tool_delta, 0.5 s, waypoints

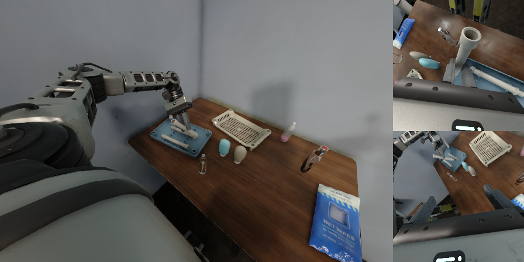R 318 154 111, -54 62 56, 84 34 43, 110. L -45 370 412, 30 71 -64, -82 53 20, 16. Base. Head 39 43. Camera 506, 0 69 73, 100 0 0

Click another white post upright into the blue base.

L506486511510507457484 B500500500
